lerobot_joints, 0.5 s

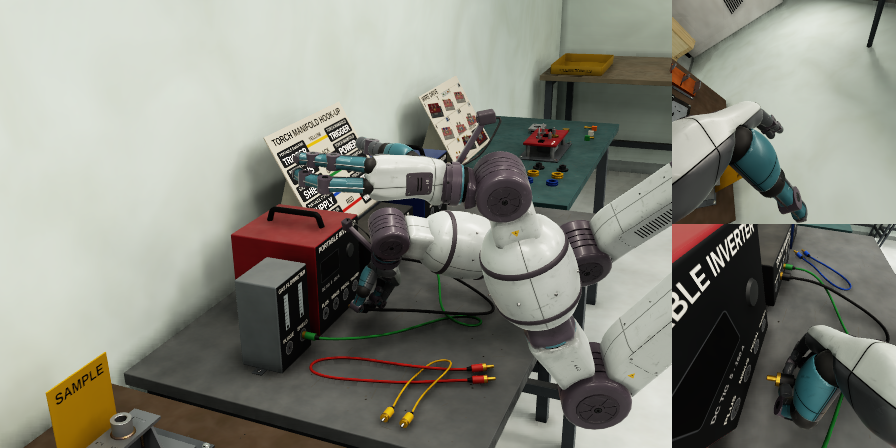R joints 57 6 -36 75 3 -107 139, 831 -71 37, 42 24 -88, -20 -92 -35, 6, tips 23 38 133, 27 73 135, 9 56 78. L joints 45 -3 20 133 -2 -66 80, 692 376 548, 95 -31 10, -31 -95 -2, 119, tips 21 14 152, 30 -130 154, 6 -130 154. Torso joints 537. Base. Camera 249 1442 881, 36 -86 -36, -93 -37 -4
{"right_j1.pos": 56.6, "right_j2.pos": 5.9, "right_j3.pos": -36.2, "right_j4.pos": 74.5, "right_j5.pos": 3.0, "right_j6.pos": -106.6, "right_j7.pos": 139.2, "right_grip.pos": 5, "right_thumb_x.pos": 23.4, "right_thumb_y.pos": 38.5, "right_thumb_z.pos": 133.0, "right_index_x.pos": 27.0, "right_index_y.pos": 73.3, "right_index_z.pos": 135.1, "right_middle_x.pos": 8.6, "right_middle_y.pos": 55.9, "right_middle_z.pos": 78.2, "left_j1.pos": 45.2, "left_j2.pos": -3.4, "left_j3.pos": 20.5, "left_j4.pos": 132.6, "left_j5.pos": -1.8, "left_j6.pos": -65.7, "left_j7.pos": 79.8, "left_grip.pos": 100, "left_thumb_x.pos": 21.4, "left_thumb_y.pos": 13.6, "left_thumb_z.pos": 151.9, "left_index_x.pos": 29.9, "left_index_y.pos": -129.6, "left_index_z.pos": 153.6, "left_middle_x.pos": 5.8, "left_middle_y.pos": -130.1, "left_middle_z.pos": 154.5, "t1.pos": 536.7, "forward.pos": 0.0, "left.pos": 0.0, "turn_left.pos": 0.0}

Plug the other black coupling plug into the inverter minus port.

{"right_j1.pos": 58.9, "right_j2.pos": 4.6, "right_j3.pos": -35.7, "right_j4.pos": 69.2, "right_j5.pos": 2.6, "right_j6.pos": -104.5, "right_j7.pos": 138.8, "right_grip.pos": 0, "right_thumb_x.pos": 27.6, "right_thumb_y.pos": 56.6, "right_thumb_z.pos": 124.9, "right_index_x.pos": 29.9, "right_index_y.pos": 57.2, "right_index_z.pos": 126.9, "right_middle_x.pos": 8.6, "right_middle_y.pos": 55.9, "right_middle_z.pos": 78.1, "left_j1.pos": 45.1, "left_j2.pos": -3.4, "left_j3.pos": 20.5, "left_j4.pos": 132.6, "left_j5.pos": -1.8, "left_j6.pos": -65.7, "left_j7.pos": 79.8, "left_grip.pos": 100, "left_thumb_x.pos": 21.4, "left_thumb_y.pos": 13.5, "left_thumb_z.pos": 151.9, "left_index_x.pos": 30.0, "left_index_y.pos": -129.5, "left_index_z.pos": 153.6, "left_middle_x.pos": 5.8, "left_middle_y.pos": -130.1, "left_middle_z.pos": 154.5, "t1.pos": 536.7, "forward.pos": 0.0, "left.pos": -0.1, "turn_left.pos": 0.0}
